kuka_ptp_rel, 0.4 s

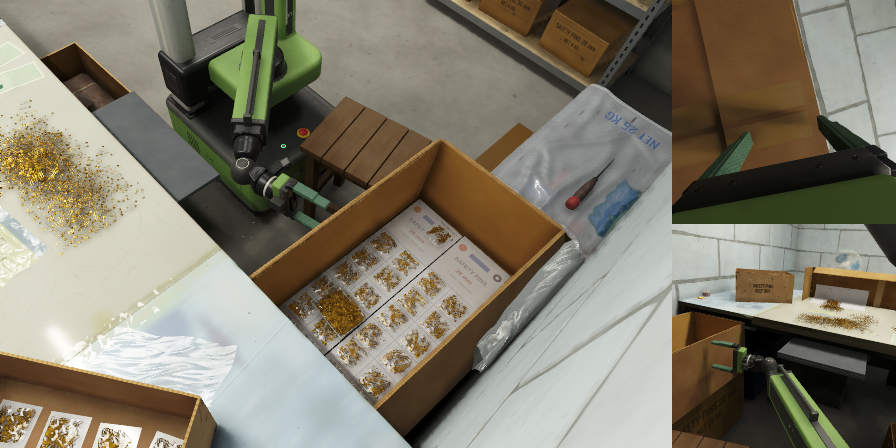R joints 45 9 93 -57 -2, 673 -324 624, 98 21 4, -4 -1 100, 110. Torso joints 115. Camera 1134 -852 1716, -33 42 -85, 70 71 8

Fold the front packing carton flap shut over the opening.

PTP_REL {A1 0.01, A2 0.0, A3 0.44, A4 -0.02, A5 -0.26}
SET_torso({t1 -39.9})
